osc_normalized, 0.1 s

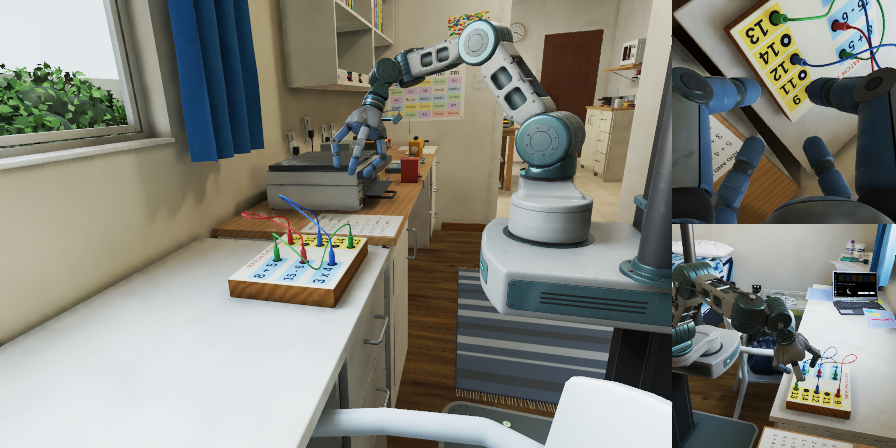R 501 -173 979, 23 44 -87, 91 21 35, 60, tips 0 -40 157, 39 0 157, 0 39 157, -39 0 157. Base. Camera 199 800 1140, 33 -90 -30, -94 -33 -5

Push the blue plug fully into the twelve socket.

done
